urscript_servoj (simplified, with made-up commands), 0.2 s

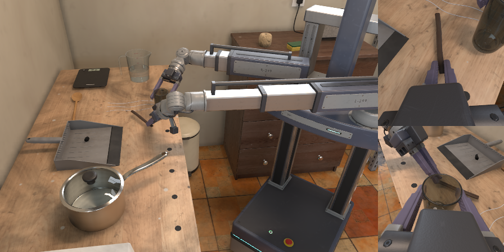R joints 69 34 34 62 -80 -89, 428 -568 93, 87 16 -46, 22 -97 6, 60. L joints -47 166 174 38 -65 -61, 523 -537 33, -12 -68 -72, -98 17 0, 11. Torso joints 595. Camera 1253 237 757, -64 -51 -58, -62 79 0
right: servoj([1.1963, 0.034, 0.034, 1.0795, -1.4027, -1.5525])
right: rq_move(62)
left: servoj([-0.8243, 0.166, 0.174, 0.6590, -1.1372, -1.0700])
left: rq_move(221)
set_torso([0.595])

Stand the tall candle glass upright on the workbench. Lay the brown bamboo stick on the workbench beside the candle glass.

right: servoj([1.2010, 0.034, 0.034, 1.0936, -1.4054, -1.5564])
right: rq_move(87)
left: servoj([-0.8213, 0.165, 0.172, 0.6759, -1.1315, -1.0786])
left: rq_move(254)
set_torso([0.571])
